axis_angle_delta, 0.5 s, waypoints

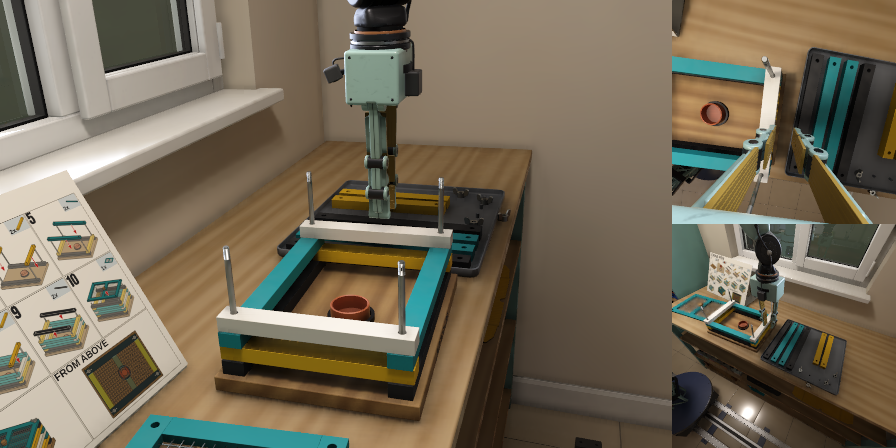R 733 -265 140, 0 1 -100, 52 -85 -1, 33. Base. Camera 31 433 492, 71 -60 -37, -66 -75 -5

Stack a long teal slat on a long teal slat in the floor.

position: 4.7 -9.0 -7.0; rotation: -0.11 -0.03 -0.99 2.3
